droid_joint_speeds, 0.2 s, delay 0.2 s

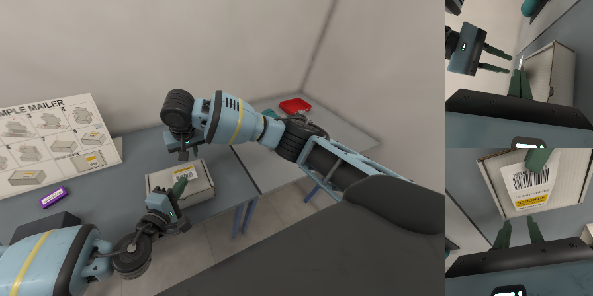R joints 94 17 -67 91 60 -102 65, 547 -61 926, 18 -1 -98, 1 100 -1, 33. L joints 98 31 -115 126 -29 -62 -157, 457 -18 913, 76 -62 -20, -26 0 -97, 0. Torso joints 425. Base. Camera 178 -33 1333, 63 -26 -73, -39 -92 0

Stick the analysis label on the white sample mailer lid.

[-0.08, -0.05, -0.20, -0.14, -0.07, 0.25, 0.02, 0.70, -0.26, -0.08, -0.10, -0.29, -0.59, -0.09, 0.10, 1.00, 0.001, 0.000, 0.000, 0.00]
